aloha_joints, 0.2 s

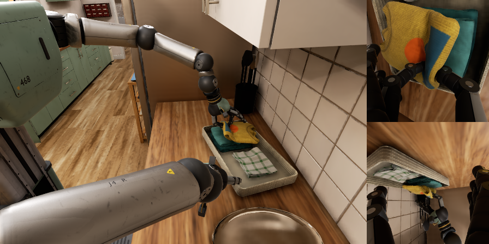R joints 75 47 -100 89 -29 13 -29, 612 -104 1035, 22 68 -70, -95 32 0, 126, tips 0 -76 145, 23 74 147, 0 74 147, -23 74 147. L joints 79 29 -97 68 -58 -21 132, 722 213 1009, 40 4 -92, -91 -11 -40, 1, tips 0 12 144, 23 -78 145, 0 -7 145, -23 -78 145. Torso joints 922. Base. Camera 524 -529 1524, 0 84 -55, 100 -3 -4
[1.376, 0.498, -1.686, 1.183, -1.004, -0.370, 2.301, 0.01, 0.000, 0.012, 0.144, 0.023, -0.078, 0.145, 0.000, -0.007, 0.145, -0.023, -0.078, 0.145, 1.304, 0.815, -1.739, 1.558, -0.511, 0.234, -0.504, 1.00, 0.000, -0.076, 0.145, 0.023, 0.074, 0.147, 0.000, 0.074, 0.147, -0.023, 0.074, 0.147, 0.922, 0.000, 0.000, 0.000]

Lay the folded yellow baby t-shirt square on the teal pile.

[1.365, 0.524, -1.695, 1.224, -0.964, -0.398, 2.286, 0.00, 0.000, 0.006, 0.142, 0.023, -0.078, 0.145, 0.000, 0.003, 0.141, -0.023, -0.078, 0.146, 1.304, 0.815, -1.739, 1.558, -0.511, 0.233, -0.504, 1.00, 0.000, -0.076, 0.145, 0.023, 0.074, 0.147, 0.000, 0.074, 0.147, -0.023, 0.074, 0.147, 0.922, 0.000, 0.000, 0.000]
